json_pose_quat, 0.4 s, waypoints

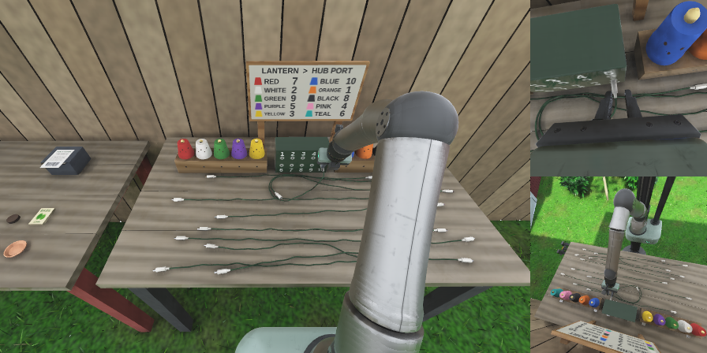R 682 -95 80, 48 -1 -88, -4 -100 -1, 22. Base. Head 0 46. Camera 13 150 704, 70 0 -72, 0 -100 0
{"arm": {"position": [0.682, -0.095, 0.080], "rotation": [0.001, 0.969, -0.023, 0.246], "gripper": 0.022}, "base": [0.000, 0.000, 0.000], "head": [0.000, 0.799]}

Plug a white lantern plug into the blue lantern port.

{"arm": {"position": [0.680, -0.168, 0.108], "rotation": [0.025, 0.945, -0.254, 0.205]}}
